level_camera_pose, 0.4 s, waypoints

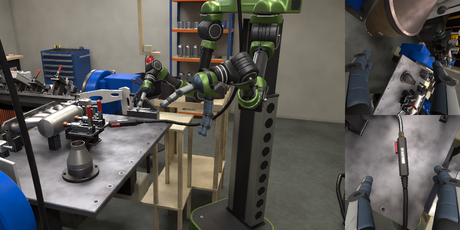R -202 493 1603, -49 87 -11, -22 0 98, 126, tips 0 -75 146, 12 74 146, -12 74 147. L 36 288 810, -55 77 -33, -77 -62 -16, 126, tips 0 75 146, 12 -74 146, -12 -74 147. Camera 617, 0 33 94, 100 0 0
R450623651451587489478500598126t500500500i500500500m500500500 L509572452445577467423438484126t500500500i500500500m500500500

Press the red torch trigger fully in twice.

done
